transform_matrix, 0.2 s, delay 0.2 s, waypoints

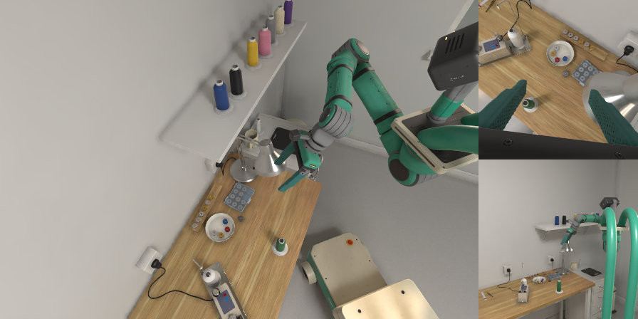R 198 416 450, 9 49 -87, 95 -29 -6, 101. Camera -188 646 1187, 56 -13 -82, -32 -94 -7
matrix: 0.282 0.955 0.092 0.198 0.821 -0.290 0.493 0.416 0.497 -0.064 -0.865 0.450; gripper: 0.101

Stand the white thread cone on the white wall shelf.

matrix: 0.189 0.980 0.066 0.141 0.820 -0.194 0.538 0.507 0.540 -0.048 -0.841 0.387; gripper: 0.095
